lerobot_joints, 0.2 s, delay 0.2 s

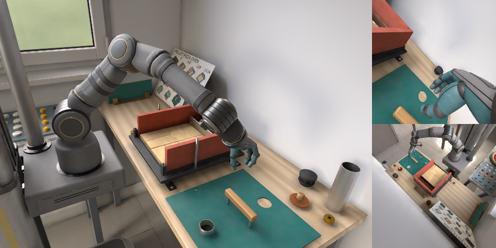R joints 12 38 -53 90 73 62 -89, 448 -330 157, 2 0 -100, 100 -1 2, 36, tips 13 15 105, 18 64 106, 3 64 105. Torso joints 514. Base. Camera 7 -748 601, 45 75 -48, 87 -50 4
{"j1.pos": 12.4, "j2.pos": 37.8, "j3.pos": -52.7, "j4.pos": 89.6, "j5.pos": 72.9, "j6.pos": 61.5, "j7.pos": -88.8, "grip.pos": 45, "thumb_x.pos": 12.7, "thumb_y.pos": 15.2, "thumb_z.pos": 104.5, "index_x.pos": 17.6, "index_y.pos": 63.9, "index_z.pos": 105.9, "middle_x.pos": 3.1, "middle_y.pos": 63.7, "middle_z.pos": 105.4, "t1.pos": 514.4, "forward.pos": 0.0, "left.pos": 0.0, "turn_left.pos": 0.0}

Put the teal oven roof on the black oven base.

{"j1.pos": 22.6, "j2.pos": 48.5, "j3.pos": -48.6, "j4.pos": 85.7, "j5.pos": 80.5, "j6.pos": 62.8, "j7.pos": -98.2, "grip.pos": 45, "thumb_x.pos": 12.9, "thumb_y.pos": 14.6, "thumb_z.pos": 104.5, "index_x.pos": 17.6, "index_y.pos": 64.0, "index_z.pos": 105.8, "middle_x.pos": 3.2, "middle_y.pos": 63.7, "middle_z.pos": 105.4, "t1.pos": 515.5, "forward.pos": 0.0, "left.pos": -0.1, "turn_left.pos": 0.0}
